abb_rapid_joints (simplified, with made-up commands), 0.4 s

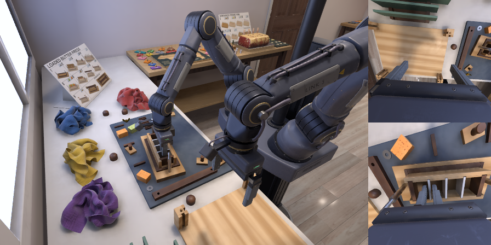R joints -21 48 -14 94 -14 44 29, 494 -112 876, 0 0 -100, -13 -99 0, 13. L joints -7 20 -5 90 -19 72 9, 471 251 1064, 0 0 -100, 0 -100 0, 110. Torso joints 529. Base. Camera 743 493 1486, -40 -71 -58, -88 48 2
T_ROB_R: MoveAbsJ [-21.3,47.6,-13.6,94.4,-13.9,43.9,29.3], v10, fine, tool0;
T_ROB_R: g_MoveTo 13.4;
T_ROB_L: MoveAbsJ [-7.4,20.1,-5.0,89.7,-19.3,72.2,8.9], v10, fine, tool0;
T_ROB_L: g_MoveTo 110.0;
Set_torso [529.1];
Set_base [0.0,0.0,0.0];

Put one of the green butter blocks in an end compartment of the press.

T_ROB_R: MoveAbsJ [-21.8,45.7,-13.5,94.0,-13.8,46.2,29.1], v50, fine, tool0;
T_ROB_R: g_MoveTo 12.8;
Set_base [0.1,0.1,0.0];
